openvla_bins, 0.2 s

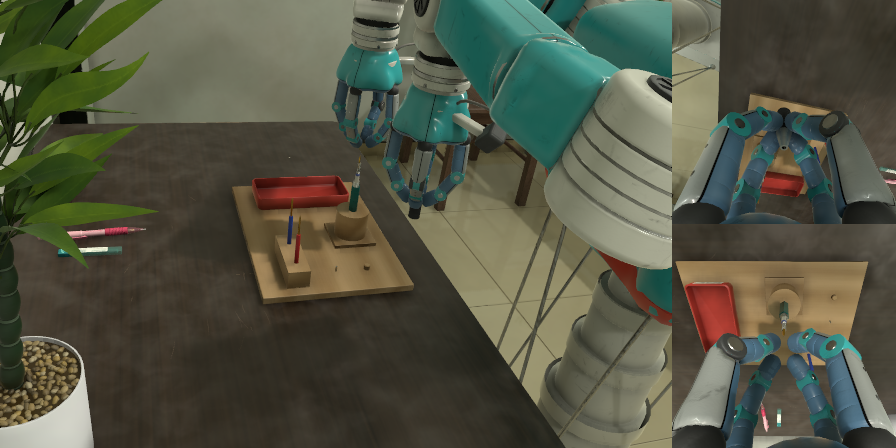R 35 -121 858, -10 85 53, -49 42 -77, 13, tips 0 -13 123, 13 0 123, 0 13 123, -13 0 123. L 92 -34 698, -11 85 52, -27 48 -84, 7, tips 0 11 122, 11 0 122, 0 -10 123, -10 0 123. Base. Camera 516, 10 -85 -52

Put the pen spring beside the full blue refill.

128 141 137 128 128 128 26 128 128 128 128 128 128 128 128 128 128 128 128 128 128 128 128 128 128 0 128 128 128 128 128 128 128 128 128 128 128 128 128 128 128
